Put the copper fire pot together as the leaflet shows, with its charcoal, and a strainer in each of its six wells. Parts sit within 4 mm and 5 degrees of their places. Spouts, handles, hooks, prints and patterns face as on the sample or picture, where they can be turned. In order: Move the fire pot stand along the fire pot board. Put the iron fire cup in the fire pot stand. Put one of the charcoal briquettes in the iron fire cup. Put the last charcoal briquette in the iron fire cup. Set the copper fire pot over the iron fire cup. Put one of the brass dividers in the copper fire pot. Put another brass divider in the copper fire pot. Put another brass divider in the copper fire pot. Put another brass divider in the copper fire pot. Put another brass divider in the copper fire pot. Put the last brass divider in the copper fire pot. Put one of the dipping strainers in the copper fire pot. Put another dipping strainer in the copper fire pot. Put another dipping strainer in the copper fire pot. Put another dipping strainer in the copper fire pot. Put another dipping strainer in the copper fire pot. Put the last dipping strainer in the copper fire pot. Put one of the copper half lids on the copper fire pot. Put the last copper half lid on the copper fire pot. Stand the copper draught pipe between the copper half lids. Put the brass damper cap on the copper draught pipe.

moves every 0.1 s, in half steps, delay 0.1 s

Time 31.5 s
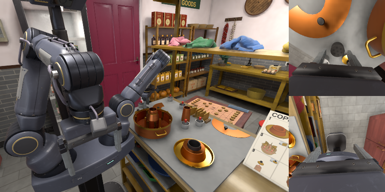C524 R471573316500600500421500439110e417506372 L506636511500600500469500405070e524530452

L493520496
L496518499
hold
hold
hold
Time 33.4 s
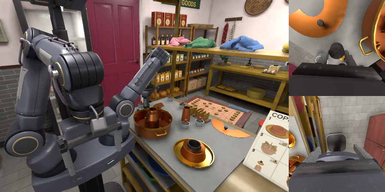C524 R471573316500600500421500439110e417506372 L506628508500600500468500405051e521524446

L539430424
L541442418
L543454410498500499500e329436489
L545462411e342462511
L548464407
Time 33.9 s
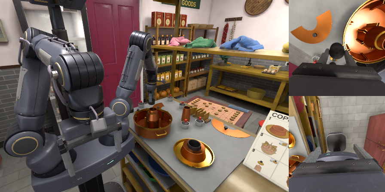C524 R471573315500600500421500439110e417506372 L516612489500600499468500405051e492505432

L551474402500500500500
L551482402
L549488401
L550494400
L550498400
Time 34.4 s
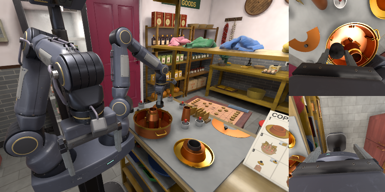C524 R471573316500600500421500439110e417506372 L529606464500600501468500405051e473502434

L550504398
L550508400
L551510402
L552508400
L550506400
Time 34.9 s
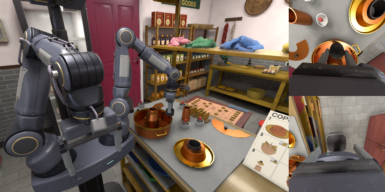C524 R471573316500600500421500439110e417506372 L543607439500600500468500405051e479503435

L550506400
L549502401
L549500401
L549500403
L549506403
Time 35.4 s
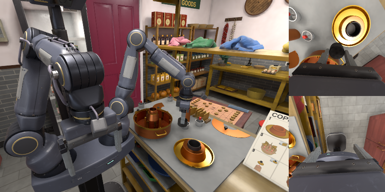C524 R471573316500600500421500439110e417506372 L556608413500600500469500405051e495505432

L542520414
L533534430
L519538460
L506534485
L498524499
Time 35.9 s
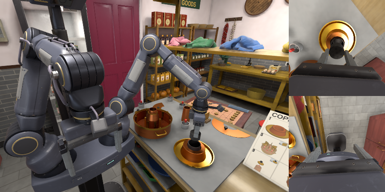C524 R471573315500600500421500439110e417506372 L566614394500600500469500405051e511510424

L496516501
hold
L498500501
hold
hold
hold
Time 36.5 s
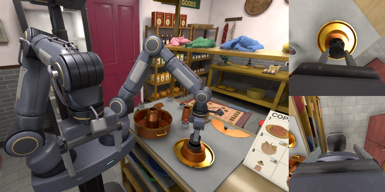C524 R471573316500600500421500439110e417506372 L567619393500600500469500405051e513511423

hold
hold
L496498501
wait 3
L498506499
L498518499
L498528501
L498530501
L498528501
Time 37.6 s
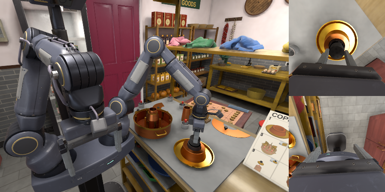C524 R471573316500600500421500439110e417506372 L567623393500600500469500405051e515513422

L496526501
L496518499
L498510499
hold
L498500501
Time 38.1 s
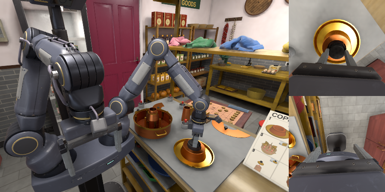C524 R471573316500600500421500439110e417506372 L567629393500600500469500405051e518515420

hold
hold
L498498499500500500515
hold
hold
hold
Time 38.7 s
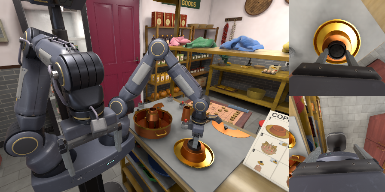C524 R471573316500600500421500439110e417506372 L567629393500600500469500405064e519515420

hold
hold
L495478503
L492458506
L477436523
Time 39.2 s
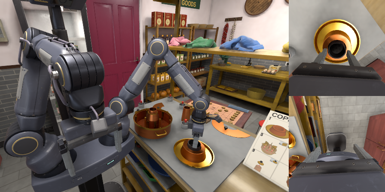C524 R471573316500600500421500439110e417506372 L567628393500600500469500405066e518514421

L461426543500500500504
L445430564
L436444576
L428458584
L427464588
